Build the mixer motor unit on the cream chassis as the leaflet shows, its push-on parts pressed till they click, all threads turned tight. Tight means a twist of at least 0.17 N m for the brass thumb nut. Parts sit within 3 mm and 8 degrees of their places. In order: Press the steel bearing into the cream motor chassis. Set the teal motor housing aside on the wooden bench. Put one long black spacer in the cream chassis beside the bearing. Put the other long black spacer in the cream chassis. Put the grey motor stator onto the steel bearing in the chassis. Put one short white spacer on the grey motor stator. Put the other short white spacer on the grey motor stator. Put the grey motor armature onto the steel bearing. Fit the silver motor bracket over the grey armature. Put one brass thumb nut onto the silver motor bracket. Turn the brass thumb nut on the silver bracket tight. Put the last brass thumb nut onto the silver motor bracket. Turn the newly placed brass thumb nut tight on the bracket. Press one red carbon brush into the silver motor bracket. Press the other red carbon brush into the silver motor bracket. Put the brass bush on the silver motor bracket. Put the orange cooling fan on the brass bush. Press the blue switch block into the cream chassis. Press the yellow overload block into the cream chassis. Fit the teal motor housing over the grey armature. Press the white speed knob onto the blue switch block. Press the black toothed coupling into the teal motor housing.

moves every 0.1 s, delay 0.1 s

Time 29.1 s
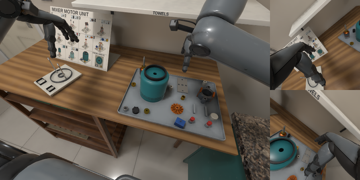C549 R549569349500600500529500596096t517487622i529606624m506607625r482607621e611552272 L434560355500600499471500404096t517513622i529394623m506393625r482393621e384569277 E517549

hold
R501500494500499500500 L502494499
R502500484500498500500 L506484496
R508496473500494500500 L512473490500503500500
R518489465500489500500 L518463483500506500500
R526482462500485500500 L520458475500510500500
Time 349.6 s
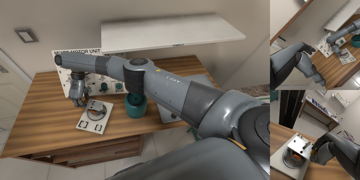C554 R433641333500600500479500402018t517527623i525563625m506562624r487540567e505568312 L396527283500600500500500400096t517513622i529394623m506393625r482393621e377546203 E480554

Rt503522493i499490497m500491496
Rt502514496i499493498m500493498r500500497
Rt503523492i499488496m500489495r500500497
Rt504528489i499486495m500486494
R500500500500505500500t504529489i499485495m500485494r500500497
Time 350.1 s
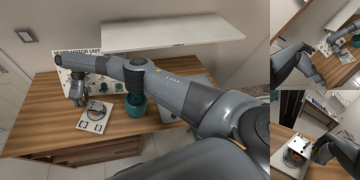C554 R433641333500600500478500402016t517529623i525562624m506561624r487540562e505568312 L396527283500600499500499400096t517513622i529394623m506393625r482393621e377546203 E480554

R500500500500512500500i499485495
R500500500500517500500t504531487i499484494m500485493r500501497
R501501500500519500500t506536484i499482493m500483491
R500501500500520500500t508539481i498481492m500480490r500501498
R500501501500519500500t510541480i498481492m500479489r500501498e526500513
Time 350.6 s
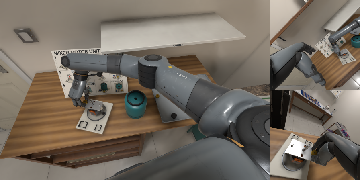C554 R433641333501600500455500411015t512530623i525560624m506562624r487541558e515570319 L396526283500600500500500400096t517513622i529394623m506393625r482393621e376546203 E480554

R499501501500516501500t512541480r500501499
R499501501500511501500t514541479r500501499
R499501501500508500500
R499501501500507500500
R500500501500498500500
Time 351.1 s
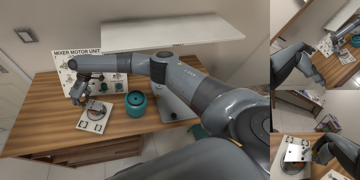C554 R433641333500600500436500423014t510530622i525559624m506562624r486542556e525570324 L396526283500600500500500400096t517513622i529394623m506393625r482393621e376546203 E480554

Rt516541479r500501500
hold
hold
hold
R500500500500499500500t510527491i499488496m500486494
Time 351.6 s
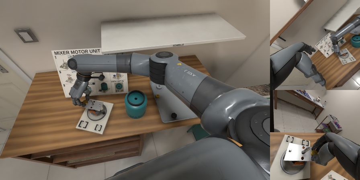C554 R434641333500600499439500421014t512530622i525560624m506562624r486543556e525570324 L396526283500600500500500400096t517513622i529394623m506393625r482393621e377546203 E480554

R499500500500497500500t502505499i500498499m500497499
Rt500499500i500501500m500501500
R500499500t500499500i500502500
Rt500499500i500502500m500502500
R500499501t501499500i500502500m500502500
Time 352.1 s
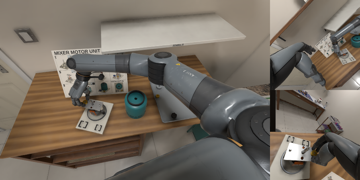C554 R433641333500600500441500419020t511527623i525562624m506564625r486543556e524570323 L396526283500600500500500400096t517513622i529394623m506393625r482393621e377546203 E480554

Rt502494500i501507500m500507500r500499503
R500498500t504492500i501512500m500509500r500498506
Rt504494501i501510500m500507500r500497506
Rt503498500i500505500r500498506
Rr500499505
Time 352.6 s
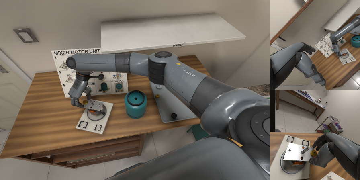C554 R433641333500600500441500419037t515520623i526574624m506573625r487541562e524570323 L396526283500600500500500400096t517513622i529394623m506393625r482393621e377546203 E480554

Rt501501500i500499500
R500499500
R501490499
R501479499t501503500i500498500m500496499
R503465497500502500500t501504500i500499500m500497499
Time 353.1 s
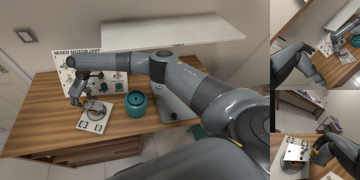C554 R434638333500600500441500419036t516521623i526573624m506573625r487540566e525569324 L396527283500600499500499400096t517513622i529394623m506393625r482393621e377546203 E480554

R507456496500505500500t502517496i499492498m500491497r500500498e523478513
R515454497500510500500t500502500i500497500m500498500r500500501e533474515
R523460498500515500500t501513497i499493499m500494499r500500499
R527471501499518500500t499494502i500502501m500502502r500500501
R528482502499519500500i500501501m500502501
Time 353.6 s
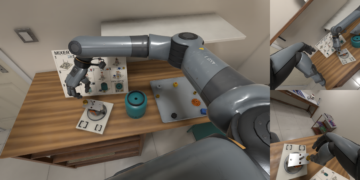C554 R441616332500600500428500431017t518532622i525567624m506566623r487540566e539558330 L396526283500600500500500400096t517513622i529394623m506393625r482393621e377546203 E480554

R528491503499519500500
R527497504499520500500
R527499505500520500500
R528500505500519500500t500499500e537488494
R529502506500519500500
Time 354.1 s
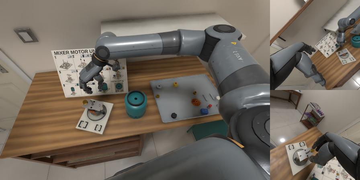C554 R456613334500600500408500461027t517525624i525569625m506569625r487540566e562553331 L396526283500600499500499400096t517513622i529394623m506393625r482393621e377546203 E480554

R530503507500519499500
R531503508499519499500
R531504509499519500500
R532505510500519500500
R533506511500520500500
